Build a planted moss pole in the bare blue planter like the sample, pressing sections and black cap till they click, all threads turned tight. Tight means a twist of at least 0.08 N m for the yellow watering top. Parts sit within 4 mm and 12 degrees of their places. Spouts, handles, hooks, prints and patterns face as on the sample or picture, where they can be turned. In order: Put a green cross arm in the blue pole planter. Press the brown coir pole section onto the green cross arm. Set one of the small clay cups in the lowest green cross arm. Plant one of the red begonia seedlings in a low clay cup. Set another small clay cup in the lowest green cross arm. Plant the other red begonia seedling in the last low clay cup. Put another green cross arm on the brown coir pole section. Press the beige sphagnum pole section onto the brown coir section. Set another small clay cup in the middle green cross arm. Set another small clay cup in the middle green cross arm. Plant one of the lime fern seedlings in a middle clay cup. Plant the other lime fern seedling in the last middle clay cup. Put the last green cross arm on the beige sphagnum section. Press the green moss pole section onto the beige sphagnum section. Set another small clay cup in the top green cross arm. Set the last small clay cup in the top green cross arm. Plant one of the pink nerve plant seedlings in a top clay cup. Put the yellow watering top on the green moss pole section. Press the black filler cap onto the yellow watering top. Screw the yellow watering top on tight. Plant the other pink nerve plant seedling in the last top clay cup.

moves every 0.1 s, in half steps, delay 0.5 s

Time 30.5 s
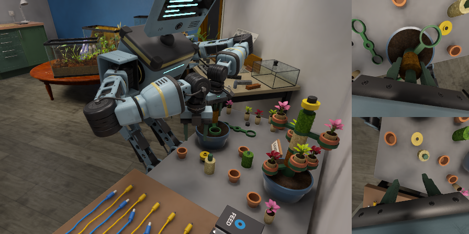C530 R517621415500600500600500496058e446580389 L545629474500600499409499457043e587560537

hold
R524498510503502501500 L500472500
R550498524504506499500 L503442501
R571512536509510499500 L508418504
R584528544513514498500 L512408511
R591540547516518499500 L528414530
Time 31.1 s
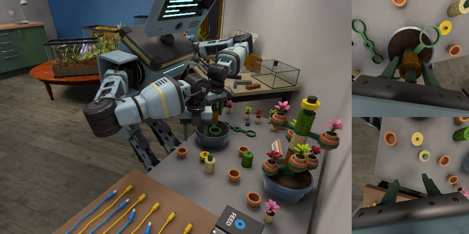C530 R517621415500600500600500496058e446580390 L545629474499600500410499457058e587560537

R591542544517518496511e572522523 L547430547
R591544544517518496500 L562456564
R590544545515518494500 L569480572
R590546545515518494500 L573498574
R591546544515518494500 L573506574
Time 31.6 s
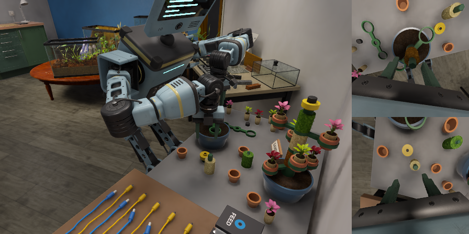C530 R531624422501600507599500489058e460582392 L546613475499600500409499457058e587552541

R588546543514518495500 L574514575e512518591
R583542540513516494500 L573520574
R568534531510514493500 L572522572
R549526522508510494500 L570524573
R527512511 L570526573501500497500
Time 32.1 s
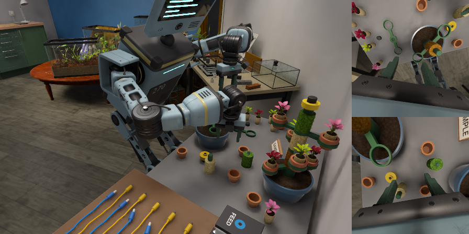C530 R556636434506598521596500472069e480590400 L563602492499600499409499458058e593551563

L570528573
R500500500 L569528569e484522572
Re498494497 L566526564
L552520551
L537516540
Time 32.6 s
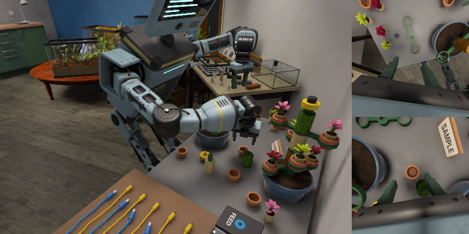C530 R575646444513594531591500459069e493597411 L583607512499600500409499457058e595558588

L519510521
L506504505
hold
L500500500
R501502502
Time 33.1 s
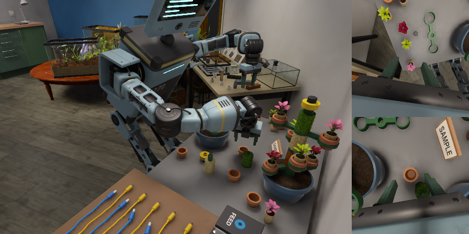C530 R577646444514594531591500459069e494596411 L600614530500600500409500457058e591564606

R501520504501500502500
R503540508
R503550508
R503550508
R503542508
R503530505503500501500
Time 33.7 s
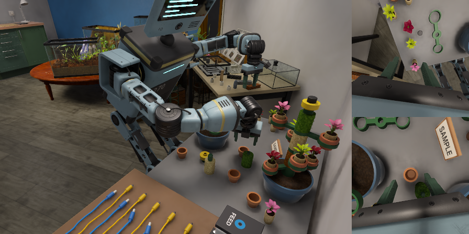C530 R577646444514594531591500459069e494597411 L603616533500600500409500458058e590566609

R501516502
hold
hold
R500498500499502498477
hold
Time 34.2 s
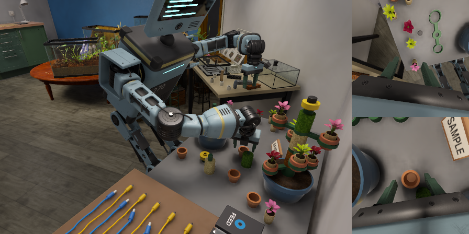C530 R577657446513594531591501459069e495603415 L603616533500600500410500457058e590566609

R500500500500500500500
hold
hold
hold
R502474506500498500500
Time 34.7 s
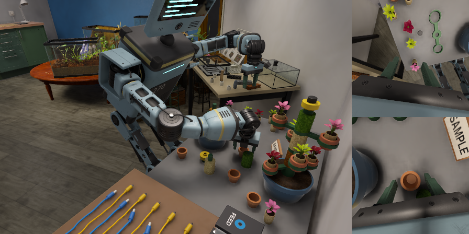C530 R577660447514594532591501459067e495604415 L603616533500600500409500457058e590566609

R501450516500494500500
R501442526500482500500e516468501
R498452533498470501500
R497454534498464501500
R495456535500462500500
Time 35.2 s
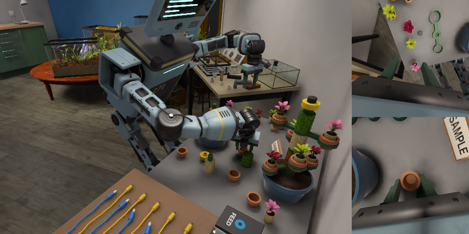C530 R577660447513594532591501459048e495604415 L603616533500600500409500457058e590566609

R492458535500462500500
R491458536500462500500
R489458537500462500500
R488458535500462500500
R486460536500464500500
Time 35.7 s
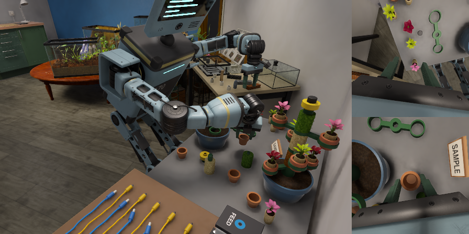C530 R577647454507594534597501477048e499597417 L603616533500600500410500457058e590566609

R485462537500464500500
R482464537500462500500e520474518
R479464536498462501500
R477464538498464501500
R476466539500464500500
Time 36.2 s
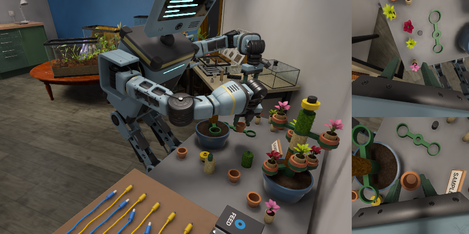C530 R574634464494594534599500517048e505591421 L603616533500600500409500457058e590566609

R475470537501462502500
R472472537501462502500
R469474536500462500500e511466512
R465478537500464500500e507458507
R461482534500464500500e503462505
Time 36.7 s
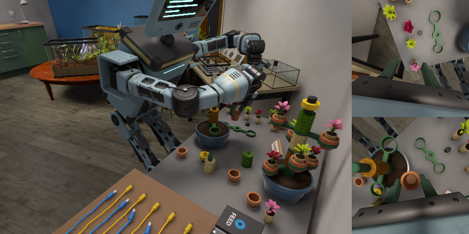C530 R569624474483594529587501549048e509585426 L603616533500600500409500457058e590566609

R459486533500462500500e506472508
R458492531500462500500e502478506
R456502531500462500500e501476504
R455510526500464500500e499482503
R457522522501464502500
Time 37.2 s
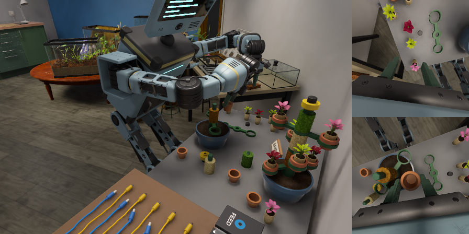C530 R560617484474594522564501576048e512578430 L603616533500600500409500457058e590566609

R469530514501466502500
R478536508501470502500
R489522502500482500500
hold
hold
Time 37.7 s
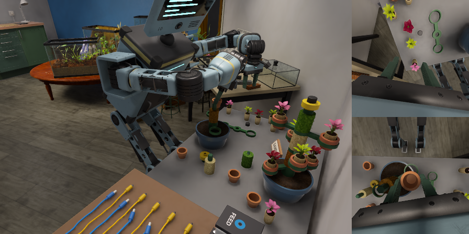C530 R548618492468594511534500594048e513572431 L603615533500600500410500457058e590565609

hold
R500518500501500502500
R500534500
R500542500499500503500
R500538500
R500532500
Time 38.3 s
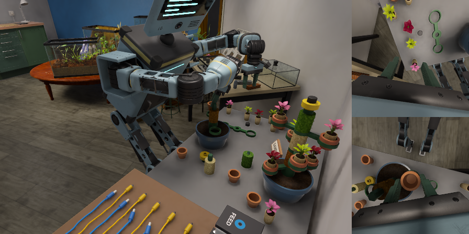C530 R545623494466594505516500599048e514575432 L603616533500600500409500457058e590565609

R500524500
R500514500
R500506500500500500515
hold
hold
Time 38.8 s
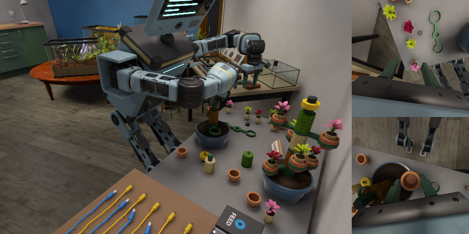C530 R544631494465593505516500599048e514580433 L603616533500600500409500457058e590565609

hold
hold
hold
R499470498500498500500 L504500485497494499500
R499440498500494500500e501460497 L507504471493486497500
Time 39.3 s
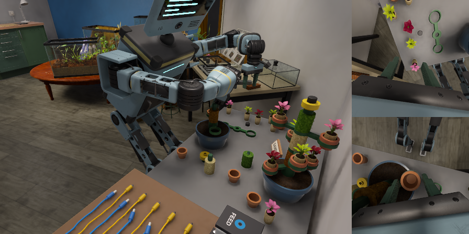C530 R544635494465593506516500599058e514582433 L603616533500600500409500457058e590565609

R499428496501484502500e502432503 L507508471491478494500
R497428492501472504500e504422512 L506512477490470492500
R496426488499464506500e501416516 L505516479487466492500
R495428482499462506500e496416519 L506518481487466492500
R495430475499464506500e490416517 L506516481489466491500
R494436467499464506500e482420513 L506518481490466490500
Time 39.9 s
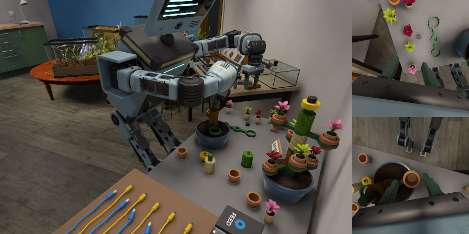C530 R544627493464593505513500599063e514578433 L604616529502600497413500451058e591565607

R493438459499464506500e476424507 L509516482491466487500
R492446450498464504500e470432499 L507516483491464487500
R492458440498462504500e473454489 L507516483491464487500
R493472430496462505500e472468480 L507516485494466487500
R495486426496464505500e471474476 L509518484494466487500
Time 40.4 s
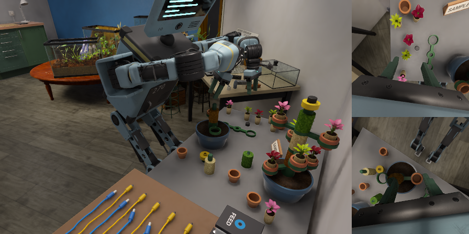C530 R543607489461592492480500598063e513556437 L605621523512599489432500426058e591567606

R497496425496464505500e473486472 L507518485495466486500
R497506425498462504500e478502464 L507516485495466486500
R499514425498462504500e478504464 L508516487497466485506
R502518426495464503500e475490474 L508516487497466485500
R503524427495464503506e474490477 L508518487499466484500
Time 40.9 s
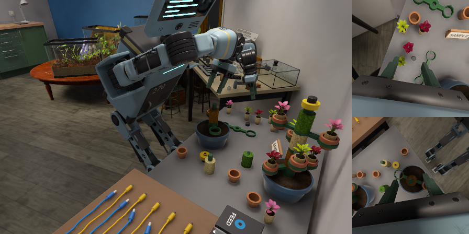C530 R541596473463590477448500585063e506541435 L608625519528595488460500408058e593568603

R506526431495462503500e476500473 L508516490499466484500
R507530432497462502500 L506516488500466486500
R509532433496464501500 L506516488501464484500
R509534433494464502500 L508516490504464485500
R511534434494462502500 L506516491504466485500
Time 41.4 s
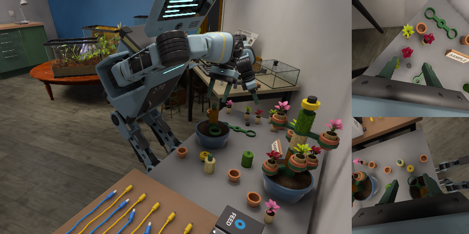C530 R541599452470588463422500563064e499539427 L610630515543590496491500400064e595569594

R513536438496462501500 L506516491504466485500
R516538438496464501500 L503516491505466487500
R516538438496464501500e475514474 L503516491505466487500e494506439
R517538440496464501500 L503516491507466485500e492490432
R517536440494464499500 L503514491508466487500e489490432
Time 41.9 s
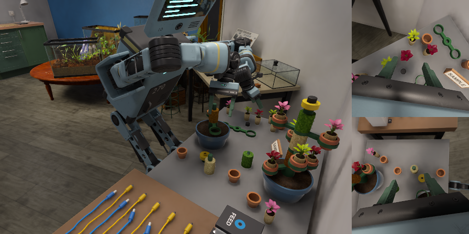C530 R543607436482586452406500535069e493541418 L611634512553584512521500402064e598572580

R518540441494462499500 L503514491508466487500e487494436
R521542442494462499500 L502516492509466489500e485498435
R523540442494464499500 L502514492509466489500e481496433
R525540444496464498500 L502514492510466490500e480508439
R526540446496462498500 L500514490510466490500e477514438
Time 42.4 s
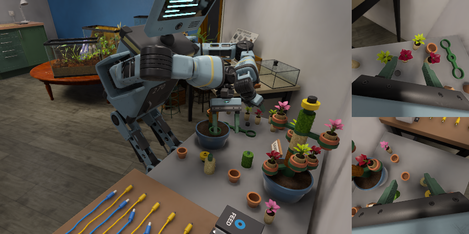C530 R547618417501583445400500498069e486546410 L612638509556574536554500416064e597573563

R526542446496462498500 L499516491513466491500e472514434
R527540447495464496500 L500516490513466491500e471524440
R528540449495464496500e474542477 L498514489512468492500e473534451
R529540451496464498500e471552476 L498510494507480495500
R529540451496464498500e479542483
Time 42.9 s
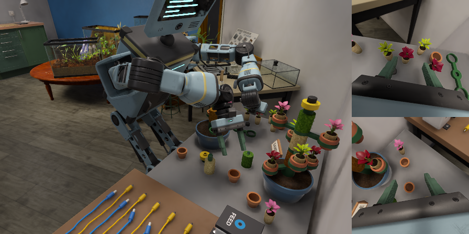C530 R553629401521581445407500463069e479553402 L613643507548565560578500438064e593573545

R528534456497468495500
R523530467498474497500
R514516481499484498500
R505506494
hold
